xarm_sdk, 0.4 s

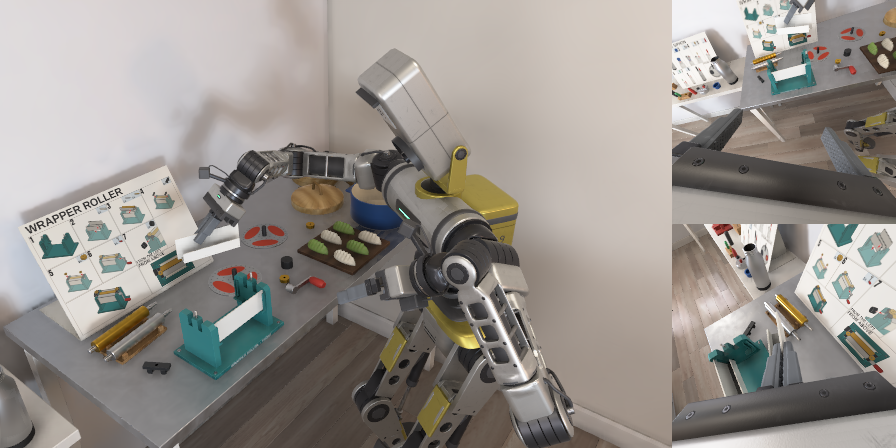R 548 -201 1088, 71 12 -70, 19 -98 3, 2. L 309 240 1172, 49 -63 -60, -87 -30 -40, 110. Base. Camera 636 972 1794, -30 -81 -51, -94 35 -1
right.set_servo_cartesian([547.9, -200.8, 1088.5, 177.9, -45.6, 12.2])
right.set_gripper_position(16)
left.set_servo_cartesian([309.2, 240.3, 1172.5, -146.4, -43.6, -95.6])
left.set_gripper_position(850)
base.move(0.0, 0.0, 0.0)

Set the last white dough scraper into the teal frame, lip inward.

right.set_servo_cartesian([559.8, -124.7, 1054.2, 179.6, -45.3, 27.5])
right.set_gripper_position(0)
left.set_servo_cartesian([309.1, 240.2, 1172.6, -146.4, -43.6, -95.7])
base.move(0.1, 0.1, 0.0)
